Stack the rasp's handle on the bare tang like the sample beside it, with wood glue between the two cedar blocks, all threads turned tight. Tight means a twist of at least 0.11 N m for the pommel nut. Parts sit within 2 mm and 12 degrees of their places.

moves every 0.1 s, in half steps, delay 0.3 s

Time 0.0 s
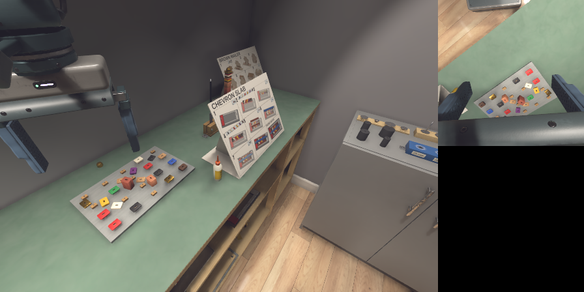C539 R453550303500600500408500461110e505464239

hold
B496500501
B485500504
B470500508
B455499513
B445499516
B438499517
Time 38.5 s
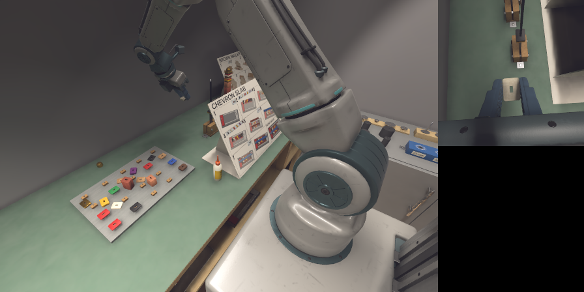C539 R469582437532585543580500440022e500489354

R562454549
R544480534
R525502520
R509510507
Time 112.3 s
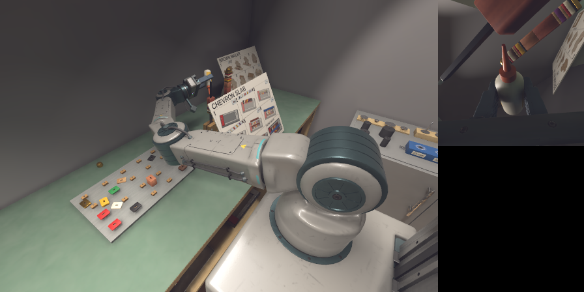C539 R490582475578481559475577558031e470584356

R499508490
R501508494
R502504500
R503502505
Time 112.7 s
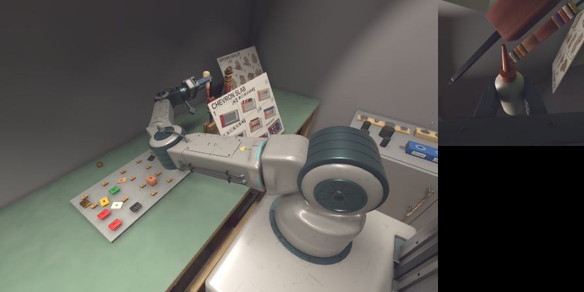C539 R489583471578481560475577558031e468585352

R503500506
R505500507
R505500507
R505500507
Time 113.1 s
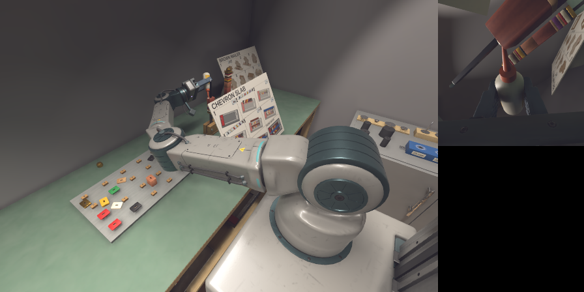C539 R490584471578481560475577558031e468585352

R505500507
R505500505
R505500505
R505500507
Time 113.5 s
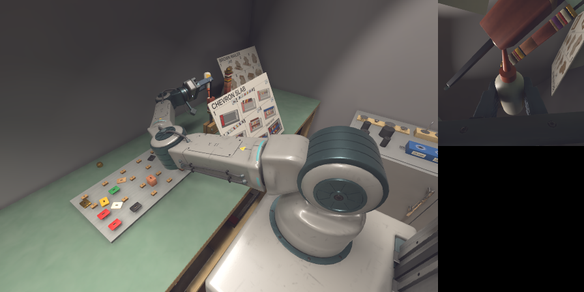C539 R490584473578481559475578558031e469585354

R505500507
R508500503
R508500499
R506500497
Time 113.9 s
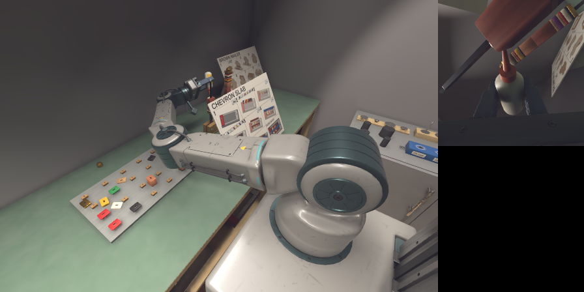C539 R491584474578481559475578558031e469585355

R506500497
R507500495
R507500493
R505500493
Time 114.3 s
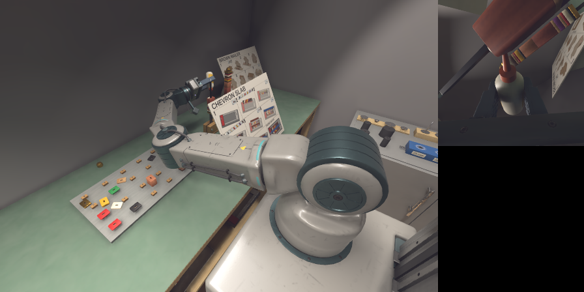C539 R493584474578481560475577558031e469585355

R503500492
R501500494e495494493
R501500496e496492497
hold
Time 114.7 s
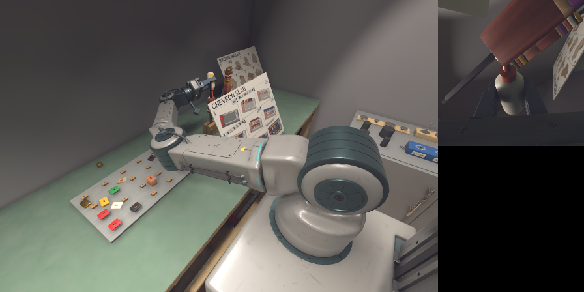C539 R494584473578481559475578558031e468586353

hold
R495490509
R489478523
R480468540
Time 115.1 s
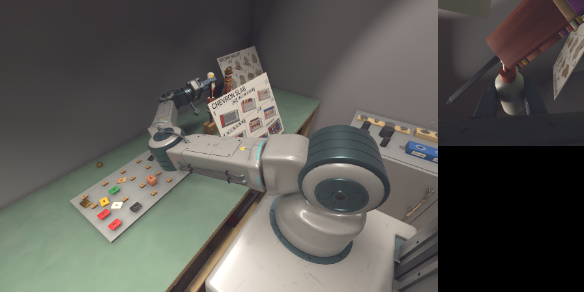C539 R494584472578481560475578558031e468585352

R475460549498498502500
R480442540491494507500
R494426517484490514500
R501422478477486519500
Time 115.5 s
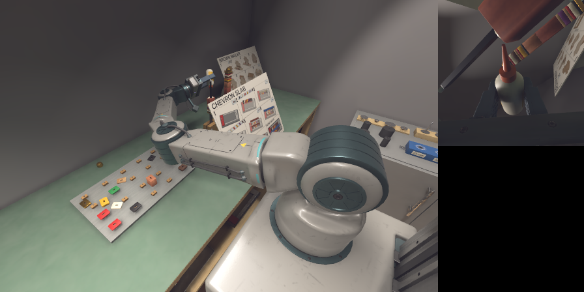C539 R491579478578481559475577558031e471579361

R506434446473484520500
R509452422469484520500
R512468413467484518500
R512482413468486516500
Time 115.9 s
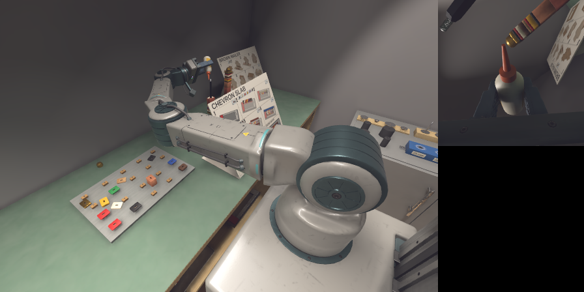C539 R490565479575497567463581545031e463562351

R512488413468486516500
R512492415466486515500
R512492415464486513500
R511494419464486509500
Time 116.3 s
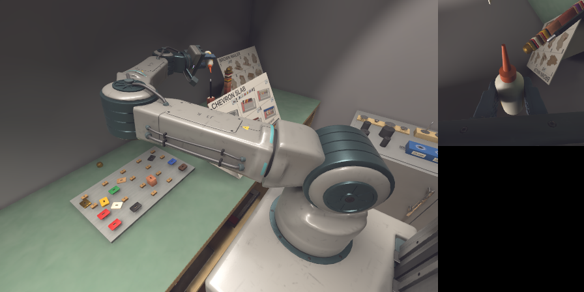C539 R492560462565521573449583522031e457538329

R511498421465486507500
R511500421463486507500e557392452
R511498421463486505500
R511498423463486503500
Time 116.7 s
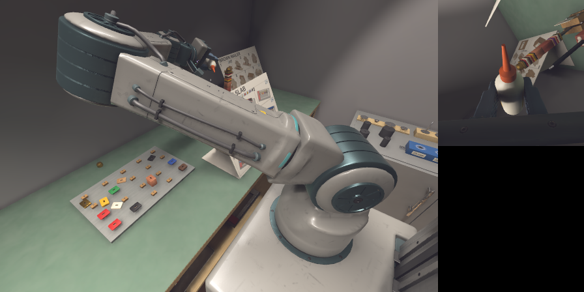C539 R494558444555544571441581495031e464512315

R511500423462486501500
R511502423462486499500
R511504423462486497500
R509506422462486495500
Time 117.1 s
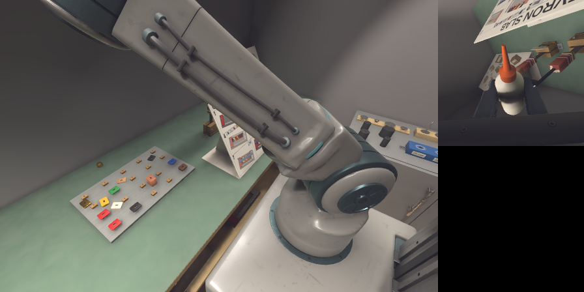C539 R496558430547561564441575471031e474497308

R509508422463488493500
R511510425465488491500
R511514425465486489500
R509520424465486487500
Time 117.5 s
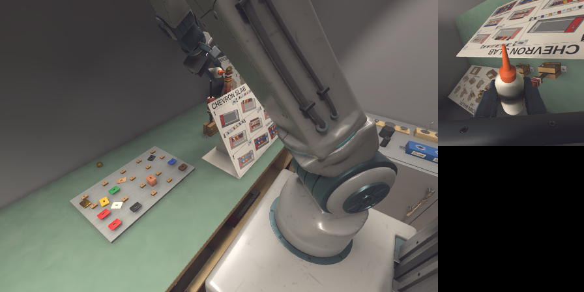C539 R498559412542577548448564444031e492481303

R508524426464486485500
R508532428466486483500
R508538432466486481500e494502499
R507548436468486481500e476512501
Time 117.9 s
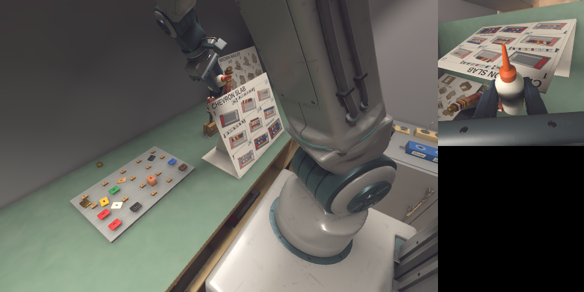C539 R500562397545583533460552425031e500475302

R506558444469488479500e463522507
R506568456471486478500
R504576470471486476500
R500582484473486474500
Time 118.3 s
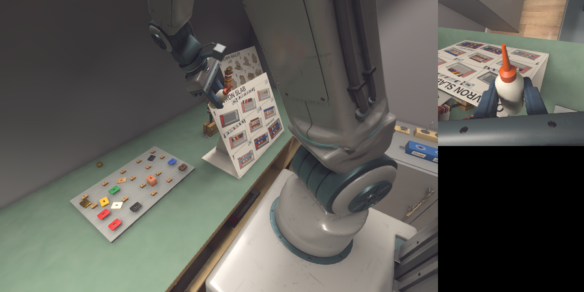C539 R502569384552583520472539412031e499476302

R499586494475486474500
R500590498476486472500
R500590500478484473500e417594531
R500596500480484471500
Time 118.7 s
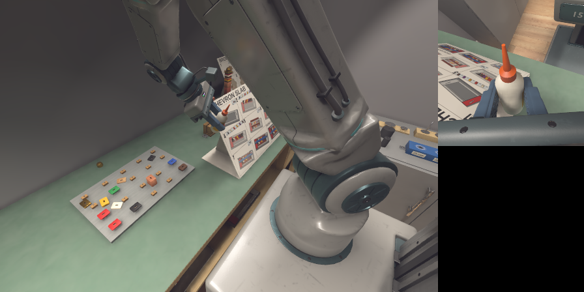C539 R503587377566574509489522403031e482489308

R500600500482486471500
R500604500486488472500
R500604502489488478500
R500594500494492487500e464596515
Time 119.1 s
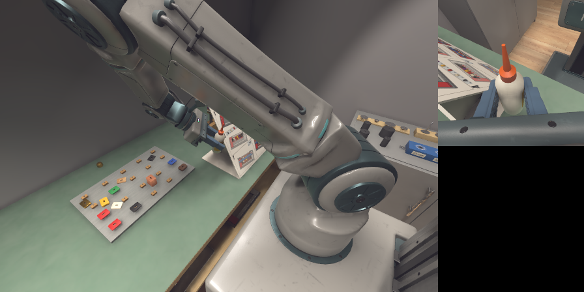C539 R503603377578562506501509400031e469504313

R500576500e478570513
R500552500e488544510
R500534500500500502500e493524505
R500520500
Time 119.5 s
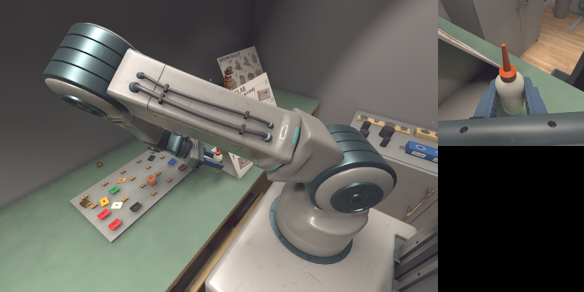C539 R503624377587549508509500400031e458527318

R500514500
hold
hold
hold
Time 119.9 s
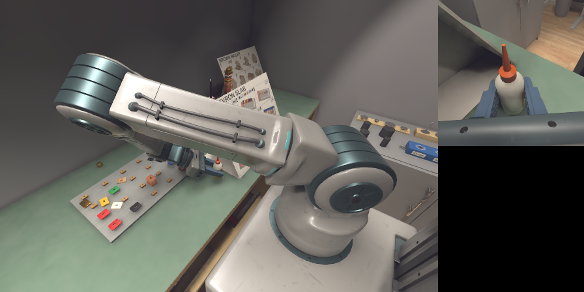C539 R503632377587549508509500400031e456534319

R500500502500500500525
hold
hold
hold
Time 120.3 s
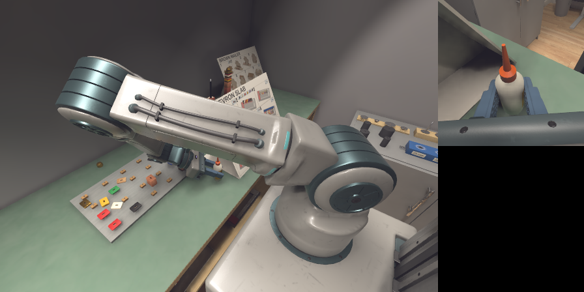C539 R503633377587549508509500400031e456534319

R492494499
R478486497
R456476496500502502500
R434468493499508506500
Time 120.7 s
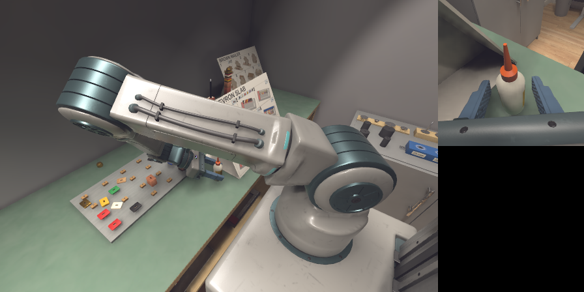C539 R503633377587549508509500400056e456535320

R422468491500516512500
R421472489499524518500
R423478489501528524475
R425482489502530527500
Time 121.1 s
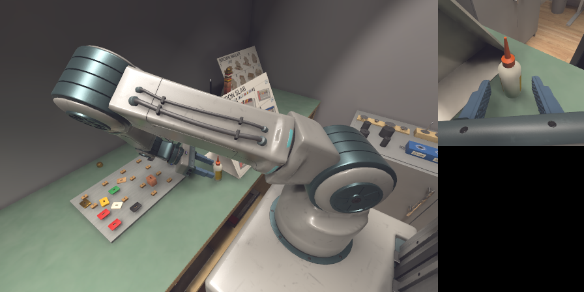C539 R490627376585553503504500400056e457529319

R429486488502530527500e513476520
R431488488503530525500
R433490489505532525500
R433492489509532525500
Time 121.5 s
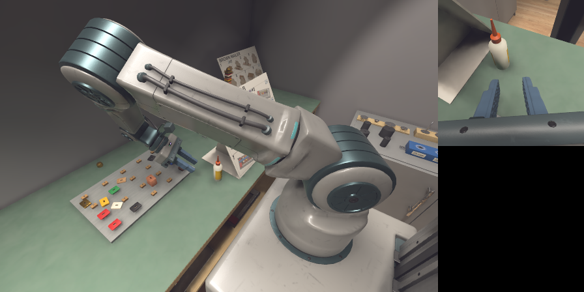C539 R477624374575565489486500401031e460524324

R431492486509530523500
R429492486509530523500
R427494488511530524500
R427498488513530522500
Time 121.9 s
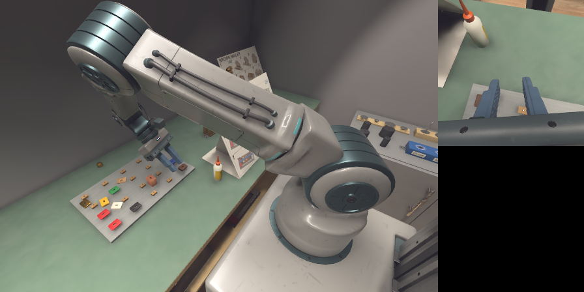C539 R463622371559578478465500406031e462520327

R431508486511528520500
R441520488510524518500
R460530494508516513500
R478534497e488522496
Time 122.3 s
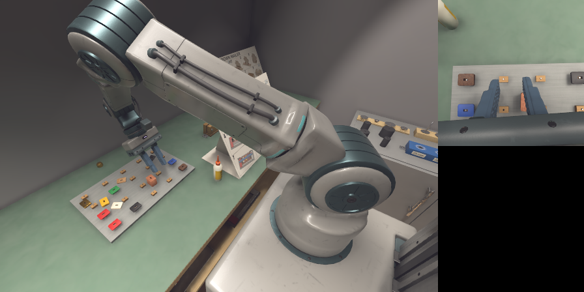C539 R448621368541587474446500416031e464516327

R492528499
R498516500500500500500
hold
hold
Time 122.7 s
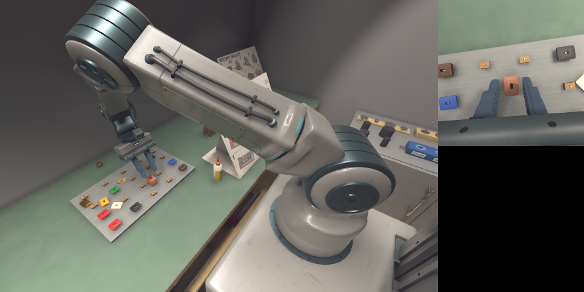C539 R440628367532591474438500421031e462520326

R502512502
R502524502
R502530502
R500524500
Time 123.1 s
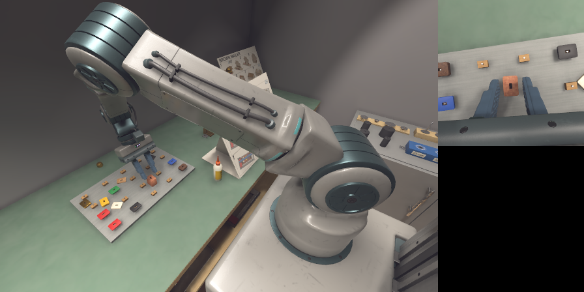C539 R440628367532591474438499421031e462520326

R500516500
R500510500
hold
hold
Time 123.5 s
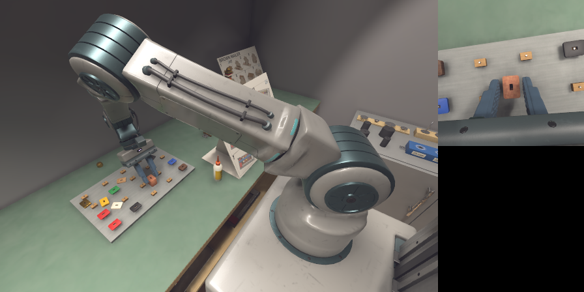C539 R441634367532591474438499421031e461523327

R500500500500500500485
hold
hold
hold
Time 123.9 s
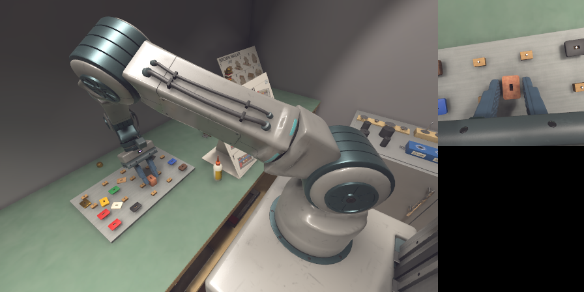C539 R441634367532591474438499421028e461524328

hold
R500500500500500500490
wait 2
R502482500
R503460505
R511434520500494500500
R521420537500486498500e520456499
R533418555500474498500e522458505
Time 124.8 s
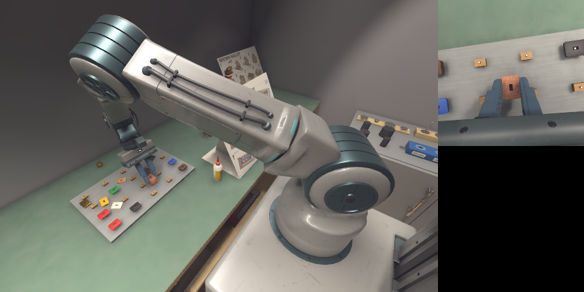C539 R441631367532591474438500421022e462521327

R539428566500466500500e523462511
R542438573500462500500
R542446575500460500500
R540450572500460498500
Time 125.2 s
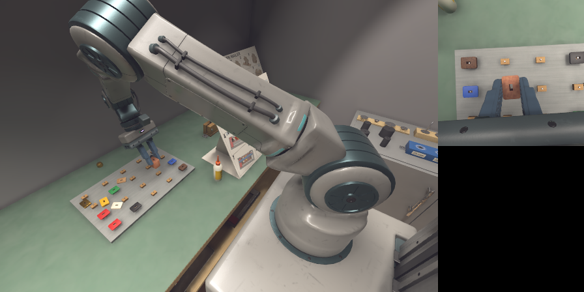C539 R446615377536591480452500412022e466513329

R539452568500460500500
R539454566502460500500
R539456566502460500500
R537456564500460498500e521478511
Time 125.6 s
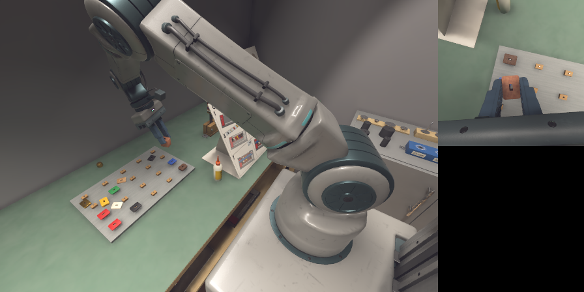C539 R454605392540591490478499402022e471507333

R535456564500460498500e523478511
R535456564500460500500e527474512
R535456564500460500500
R537456564500460500500
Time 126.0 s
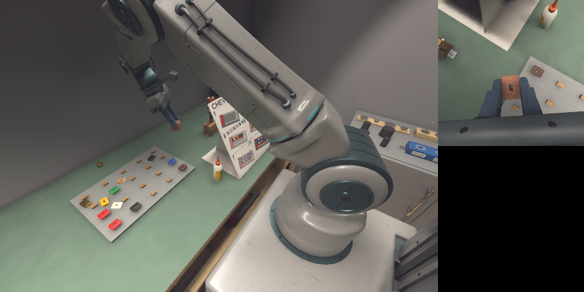C539 R461597404541591501503499400022e475503335

R535456564500460500500
R537454566500460500500
R537454568500460500500
R539454568502460500500
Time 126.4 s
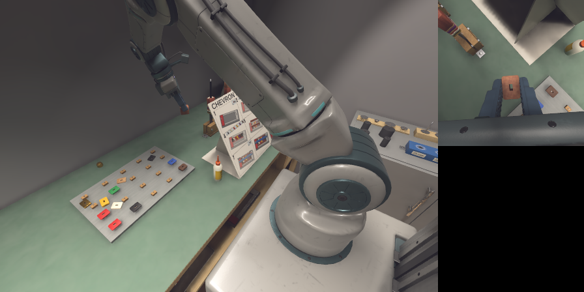C539 R468588417539591512531499405022e481497339

R539452570502460500500
R542448573500460500500e541480524
R544448575500460500500e540484528
R542452573500464500500
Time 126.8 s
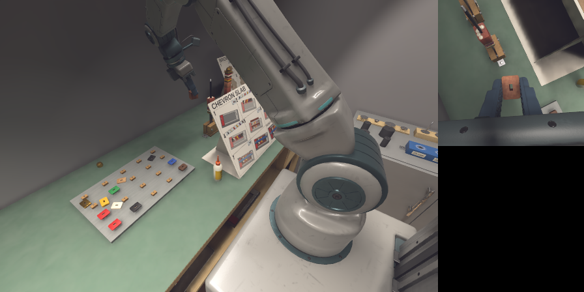C539 R476578431534591523556499417022e489492343

R537460564500470500500
R526484546500482500500
R514504526
R505510511
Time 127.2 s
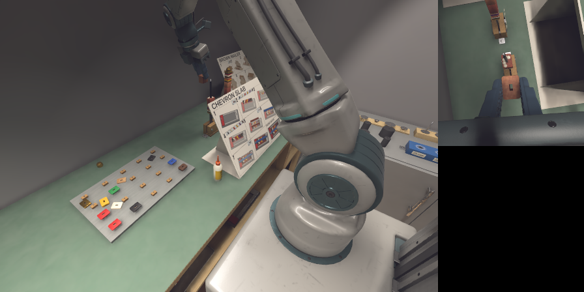C539 R484568446527592530576499435022e497488349

hold
hold
hold
R507502509
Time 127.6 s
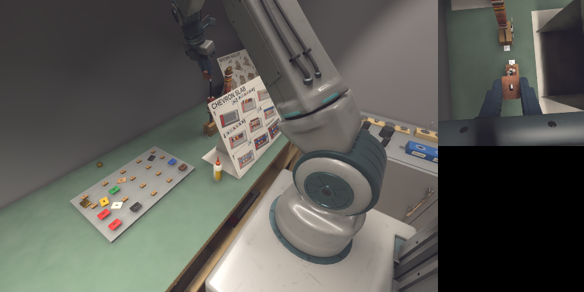C539 R487568451525592532579499439022e500489353

R516502518
R517506523
R512510516
R505512509
R504514503
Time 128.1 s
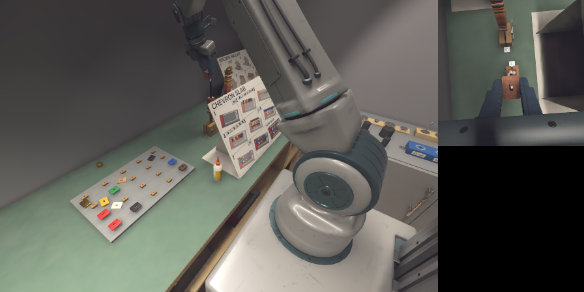C539 R489568453525592531579499439022e501490355

R502516500
R500518500
R500512500
hold
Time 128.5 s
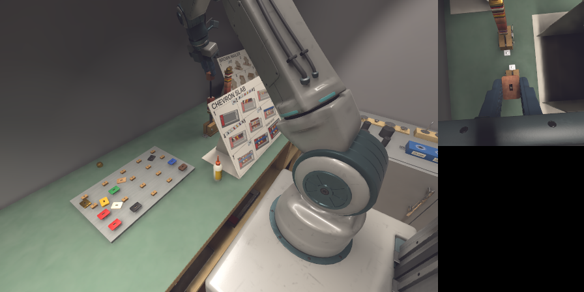C539 R490571455525592532579499439022e501491356

hold
R498504500
hold
R498504498
R496504497
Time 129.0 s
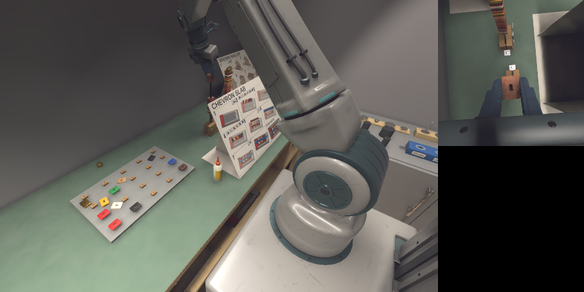C539 R490572455525591532579499439022e500491356

R498506498
R500508500
hold
hold
hold
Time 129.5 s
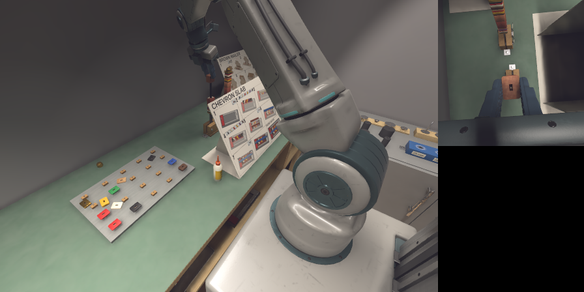C539 R490573455525591532579499439022e500491356

R500512500
R500528500
R500550500
R500560500
R500558500
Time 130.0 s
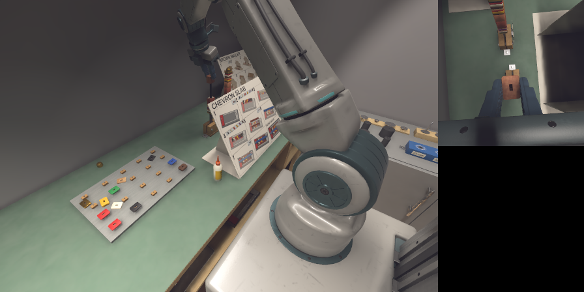C539 R490574455525592532579499439022e500492357

R500548500
R500534500
R500524500e490510503
R502514500e492506499
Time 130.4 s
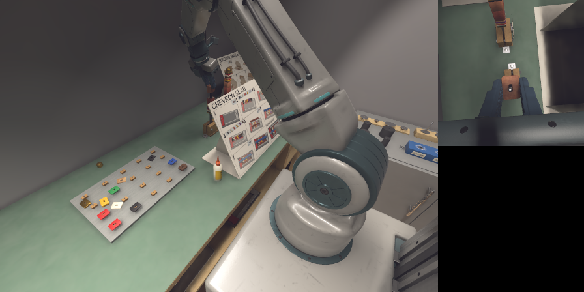C539 R490585455525592531579499439022e498495359

R500510500
hold
hold
R500502500500498500510
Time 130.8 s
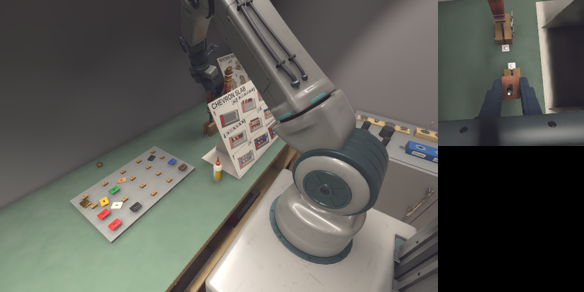C539 R490591455525592532579500439022e496498360

R500502500500498500509
R500498498500500500500
R492492487
R480488473
